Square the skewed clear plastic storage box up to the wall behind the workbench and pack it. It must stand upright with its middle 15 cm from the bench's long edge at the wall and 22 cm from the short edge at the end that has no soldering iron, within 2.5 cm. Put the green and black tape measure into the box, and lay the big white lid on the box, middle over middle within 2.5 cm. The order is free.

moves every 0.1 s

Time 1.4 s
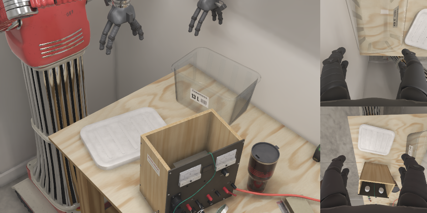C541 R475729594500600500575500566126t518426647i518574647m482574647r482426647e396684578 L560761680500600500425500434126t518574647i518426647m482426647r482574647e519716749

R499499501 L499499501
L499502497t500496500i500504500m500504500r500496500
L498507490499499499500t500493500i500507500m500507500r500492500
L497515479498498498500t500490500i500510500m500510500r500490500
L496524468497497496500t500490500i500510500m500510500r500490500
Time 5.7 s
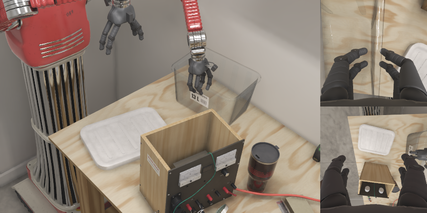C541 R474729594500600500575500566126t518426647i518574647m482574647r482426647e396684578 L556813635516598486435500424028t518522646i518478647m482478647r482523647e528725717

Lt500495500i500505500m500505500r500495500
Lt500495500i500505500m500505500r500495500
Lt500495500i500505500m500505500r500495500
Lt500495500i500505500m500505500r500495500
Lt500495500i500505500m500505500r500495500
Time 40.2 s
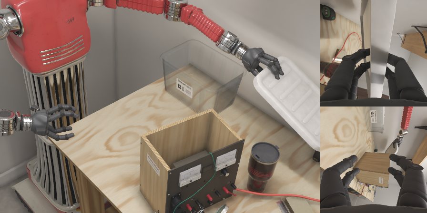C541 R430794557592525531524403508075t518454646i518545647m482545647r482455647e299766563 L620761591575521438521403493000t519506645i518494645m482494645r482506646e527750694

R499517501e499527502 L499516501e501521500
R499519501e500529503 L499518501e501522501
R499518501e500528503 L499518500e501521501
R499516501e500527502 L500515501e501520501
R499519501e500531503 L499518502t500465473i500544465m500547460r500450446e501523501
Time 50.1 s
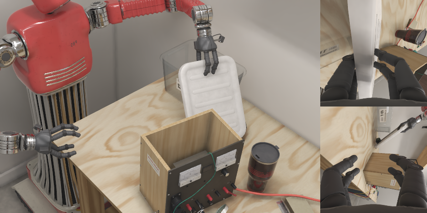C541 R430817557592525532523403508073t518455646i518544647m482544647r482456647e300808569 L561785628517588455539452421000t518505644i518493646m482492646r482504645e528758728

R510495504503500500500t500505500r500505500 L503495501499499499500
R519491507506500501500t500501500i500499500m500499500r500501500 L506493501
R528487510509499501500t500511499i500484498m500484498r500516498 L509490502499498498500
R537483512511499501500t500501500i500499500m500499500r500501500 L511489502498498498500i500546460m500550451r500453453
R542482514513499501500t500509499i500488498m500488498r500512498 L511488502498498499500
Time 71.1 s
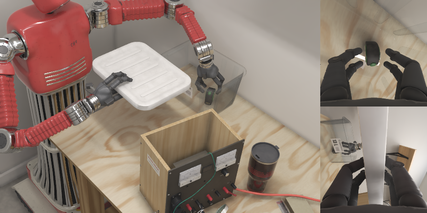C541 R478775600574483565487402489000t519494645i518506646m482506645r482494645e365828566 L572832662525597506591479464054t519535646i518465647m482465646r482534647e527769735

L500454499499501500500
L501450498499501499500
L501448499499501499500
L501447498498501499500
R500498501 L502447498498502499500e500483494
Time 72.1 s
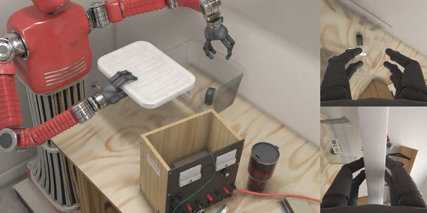C541 R485777605574483565487402488000t519494645i518506646m482506645r482494645e371829568 L577780655529596497587472460054t519535646i518465647m482465646r482534647e527752726

R534508531 L525478467496504496500
R538509535499500501500 L529485462495504495500
R538510535499500501500 L529491461495504496500
R538510535 L528494462495504496500
R537511534500500501500e532497520 L524496467496503496500
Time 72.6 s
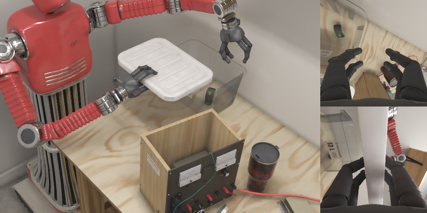C541 R503782621573484566488401490000t519494645i518506646m482506645r482494645e388829577 L591773637534593488583465456054t519535646i518465647m482465646r482534647e527748705

R536510534e531495520 L518497476497502496500
R535510532 L511497486498502497500
R533510531500500500500 L504498495
R531510530 L501498500
R528510527
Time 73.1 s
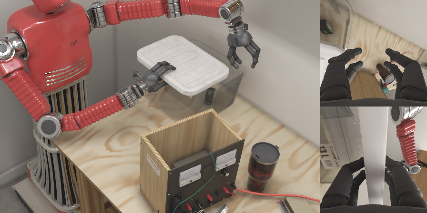C541 R522789638573485567489401490000t519494645i518506646m482506645r482494645e405827590 L598772628537592484580460455054t519535646i518465647m482465646r482534647e526747696

R523508522i500452449
R516505515
R509502510
hold
R500498502
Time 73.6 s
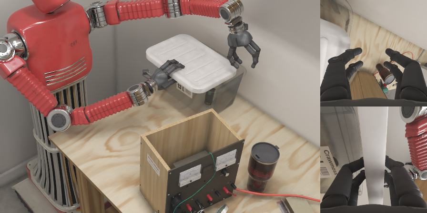C541 R532793647573485567490401490000t519494645i518506646m482506645r482494645e411826598 L598772628537591484580460455054t519535646i518465647m482465646r482534647e526747696

hold
hold
R499499500
R500501500500499499500
R501504500
R501505501501498499500
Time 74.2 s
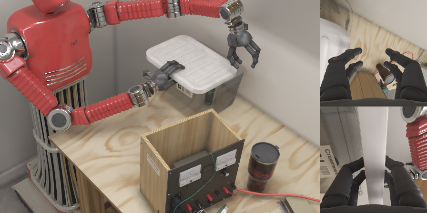C541 R532794647572485567489401490000t519494645i518506646m482506645r482494645e411826599 L598772628537591484580460455054t519535646i518465647m482465646r482534647e526747696

R501507500501498499500
R502509500501498499500
R502510500500498499500
R501510500500499499500
R500509501e499502501
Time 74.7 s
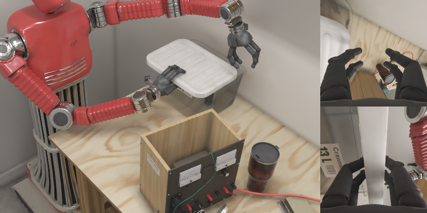C541 R534800646570484570488401489000t519494645i518506646m482506645r482494645e412827603 L598772628537591484580460455054t519535646i518465647m482465646r482534647e526747696

R499509502501500499500e498502498
R499507501e498501498
R499506500e499501499
hold
hold
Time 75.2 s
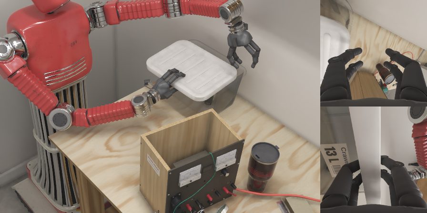C541 R533804646570483570487401488000t518494645i518505645m482506645r482494645e411828602 L598772628537591484580460455054t519535646i518465647m482465646r482534647e526747696

hold
Rt500526485i500459465m500461471r500538471
Rt500509496i500483491m500485493r500515493
Rt500499500i500499500m500499500r500501500
Ri500501500m500501500r500500499
Rt500500499r500500499
Rt500500499i500500499m500500499
Rt500498499i500502499m500502499r500499499
Rt500493500i500508500m500507500r500493500
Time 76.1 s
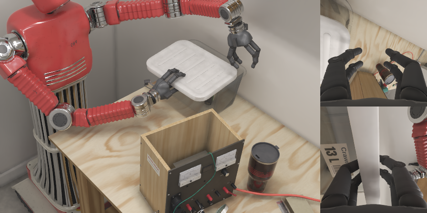C541 R533804646570483570488401488002t518490645i518508646m482509646r482491646e411828602 L598772628537591484580460455054t519535646i518465647m482465646r482534647e526747696

Rt500488500i500512500m500512500r500487500
Rt500487501i500514501m500513501r500483501
R499499501t500488501i500513501m500512501r500486501
Rt500490501i500512501m500511501r500489501
Rt500490500i500512500m500512500r500490500
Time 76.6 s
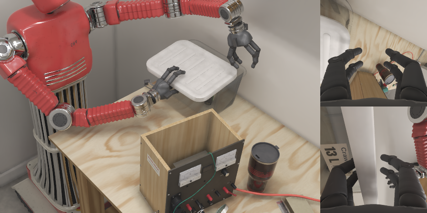C541 R533804646570483569488401488034t518474646i518524647m482524647r482474646e411828602 L598772628537591484580460455054t519535646i518465647m482465646r482534647e526747696

Rt500491500i500510500m500510500r500491500
Rt500495500r500494500
hold
hold
Rm500501500
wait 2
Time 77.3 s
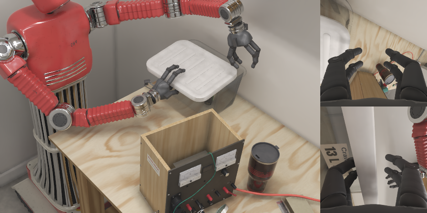C541 R533804646570483569488401488055t518464647i518535647m482535647r482464647e411828602 L598772628537591484580460455054t519535646i518465647m482465646r482534647e526747696

R496502498499500501500
R492505494498500502500
R488507490497500503500
R484508487497501503500
R478505482497501503500
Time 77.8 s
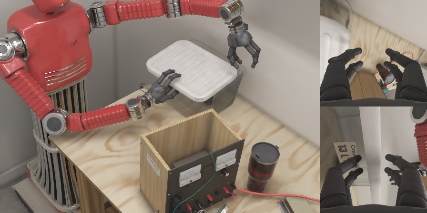C541 R528808641571489569492401492055t518464647i518535647m482536647r482464647e406830597 L598772628537591484580460455054t519535646i518465647m482465646r482534647e526747696

R473501478496500503500
R471500475496500504500e473499466
R472502477496501504500
R480510485494501506500
R490518497493501508500
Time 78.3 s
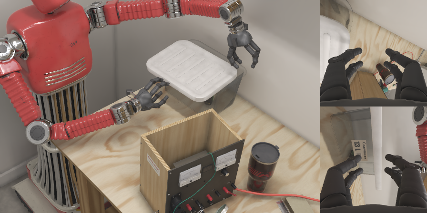C541 R515812630573502568502400502055t518464647i518535647m482536647r482464647e393830581 L598772628537591484580460455054t519535646i518465647m482465646r482534647e526747696

R502516507494501506500
R510509513497501503500
R515503516
R516498517499500501500
R516497517
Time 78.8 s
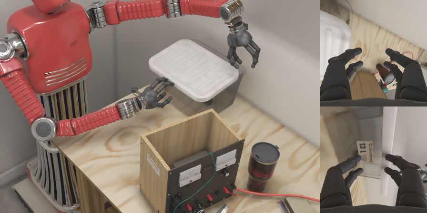C541 R521816637573509567507400506055t518464647i518535647m482536647r482464647e398827582 L598772628537591484580460455054t519535646i518465647m482465646r482534647e526747696

R516497516
R516497516e517493511
R516497515i500501500e516493511
R513498513e513495510
R510498511e510497509
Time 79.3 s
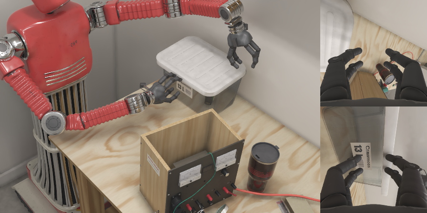C541 R530816645573509567507400506056t518464647i518536647m482536647r482464647e407824588 L598772628537591484580460455054t519535646i518465647m482465646r482534647e526747696

R508497509e508497507
R507498508e508497507
R506498506e506498506
R505498505e505498504
Re503499502
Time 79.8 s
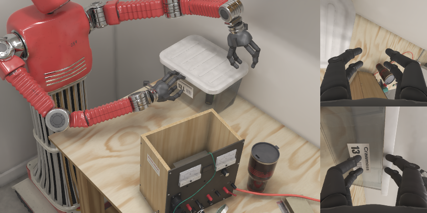C541 R533815648573509567507400506055t518464647i518536647m482535647r482464647e410823591 L598772628537591484580460455054t519535646i518465647m482465646r482534647e526747696

hold
Rm500501500
hold
L499499501
Ri500501500 L497500505501501501500
L495501512503501501500
Rm500501500 L492502523506502501500
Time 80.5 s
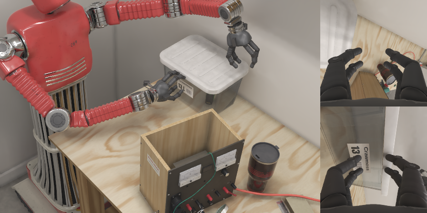C541 R533815648573509567507400506055t518464647i518536646m482536646r482464647e410823592 L597773630536592485580461454054t519535646i518465647m482465646r482534647e526747698

L488505533509504502500
L484507541511505504500e503501532
L482508546513506504500
Rm500502500 L481509548514506504500
L482510548514506504500
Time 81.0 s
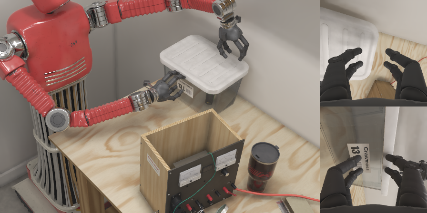C541 R533815648573509567507400506055t518464647i518536646m482536646r482464647e410822592 L588777652531595502576476440054t519535646i518465647m482465646r482534647e528749715

L482510546513506504500
Ri500502501m500501501 L483510544512505504500
L485514538511504504500
L487519531509503503500
L491522521506503502500
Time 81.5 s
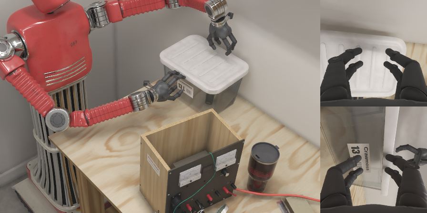C541 R533815648573509567507400506056t518464647i518536647m482536647r482464647e410822592 L580785673526595519571494430054t519535646i518465647m482465646r482534647e527754731

L493522515e497507517
Rm500501500 L495517509502501501500
L497512506
Ri500501500 L498506504
L499501502
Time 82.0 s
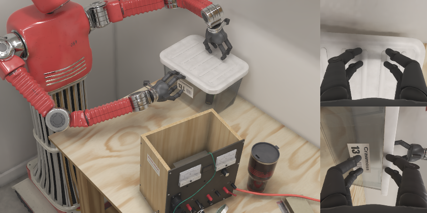C541 R533815648573509567507400506056t518464647i518536647m482536647r482464647e410822592 L578794678525594522569498428054t519535646i518465647m482465646r482534647e526757736

hold
hold
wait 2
L501499501
Ri500502500
hold
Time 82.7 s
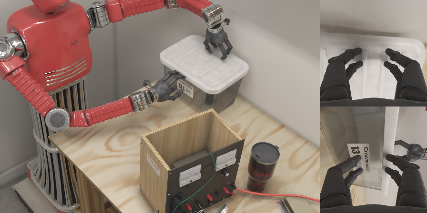C541 R533815648573509567507400506056t518464647i518536647m482536647r482464647e410822592 L578794678525594522570498428054t519535646i518465647m482465646r482534647e526757736

hold
L499499500
L498501500501500499500
L498502501
Ri500501500 L499503502
L500503501
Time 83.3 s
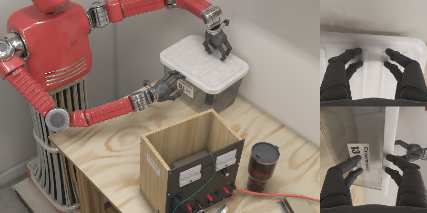C541 R533815648573509567507400506056t518464647i518537647m482536647r482464647e410822592 L578796678526594523570498428054t519535646i518465647m482465646r482534647e526758736

L500503501
L499502501
L499503501
Rm500500499 L500504501
R500499501i500500499 L500499501
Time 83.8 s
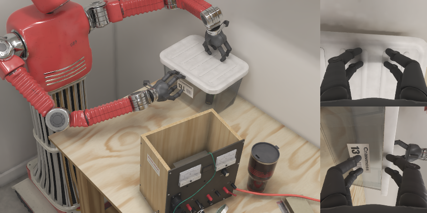C541 R533815648573509567507400506056t518464647i518537647m482536646r482464647e410822592 L578796678526594523569499428054t519535646i518465647m482466646r482534647e526758736

hold
R500499500m500500501
Ri500500501m500500501 Lm500499501
hold
Ri500499501
Ri500499500
L500501500
L500502500
R500499501 L500503501
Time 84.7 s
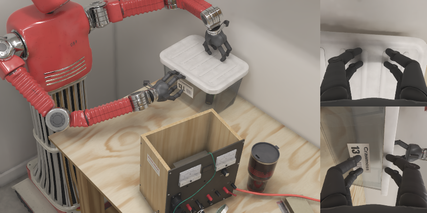C541 R533815648573509567507400506056t518464647i518536647m482536647r482464647e410822592 L578796678526594523570498428054t519535646i518465647m482465646r482534647e526758736

L500505501
R501499501 L500506500
L500507500m500498501
L500508500
L500509501r500501500
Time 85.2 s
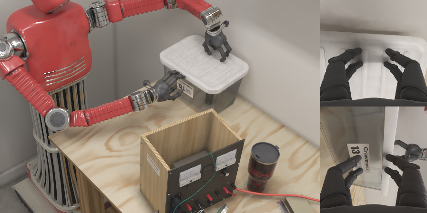C541 R533815648573509567507400506055t518464647i518536646m482535647r482464647e410822592 L577797678526594523569498428054t519535646i518465647m482466646r482534646e526758736

Rm500501500 L501510501m500498502
L501500500500500500500
Lm500497503
L501500501
hold
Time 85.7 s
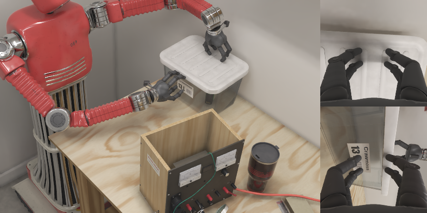C541 R533815648573509567507400506055t518464647i518536646m482536647r482464647e410822592 L577796678525594523569499428054t519535646i518465647m482465647r482535646e526758736

hold
hold
R499499500m500501500 Lm500497500
R496499498t500496500i500505500m500505500r500496500 L500495501t500504500i500496500m500493500r500503500
R492499494t500493500i500508500m500508500r500493500 L500488499t500507500i500493500m500488500r500507500
R485497488t500490500i500510500m500510500r500490500 L500474495499500499500t500510500i500490500m500488499r500510500
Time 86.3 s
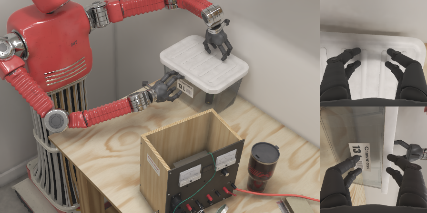C541 R531815646573509567507400506066t518459647i518541646m482541647r482460647e409823590 L578793678525594523570499428063t519540646i518461647m482457647r482540647e526758735

R479496482t500489500i500511500m500510500r500489500 L500465490498499499500t500511500i500489500m500491499r500511500e500484489
R474493478 L503463478495497498500t500508500i500491500r500509500e500477481
R471489478i500504500 L507466467492496497500t500505500
R470485478 L510471459489495497500
R470482478 L512474455487495496500
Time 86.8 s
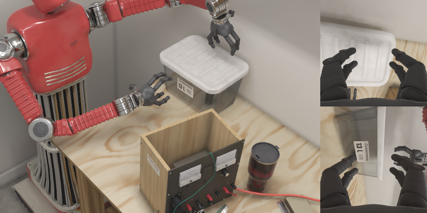C541 R516810634574510567507400506083t518450647i518549647m482549647r482451647e397824578 L582776661528595511574486434083t519550646i518450647m482451647r482550647e527748723

R472481480e477495477 L511477457488495496500
R476483483e480494481 L509480464489495496500
R484488488e486496488 L506486474492496497500
R490492494 L504491485495498498500
R495496498 L502495494
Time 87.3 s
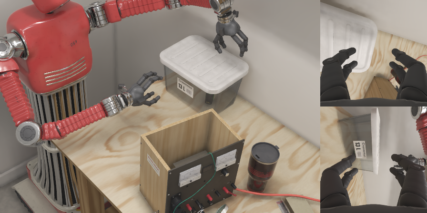C541 R507804627574509567507400506083t518450647i518549647m482549647r482451647e387822570 L586768646532595499577474442084t519550646i518450647m482451647r482550647e526744710

L500497499
hold
hold
hold
hold
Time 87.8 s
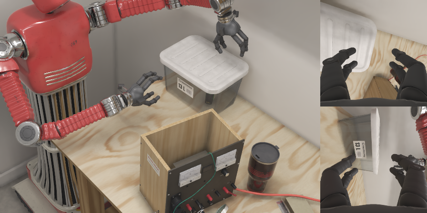C541 R507804626573509567507400506083t518450647i518549647m482549647r482451647e387822569 L586768645532595499577473442084t519550646i518450647m482451647r482550647e526744710

R500499501
hold
hold
hold
hold
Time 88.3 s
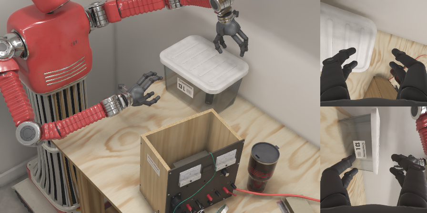C541 R507804626573509567507400506083t518450647i518549647m482549647r482451647e387822570 L586768645532595499577473442084t519550646i518450647m482451647r482550647e526744710

done
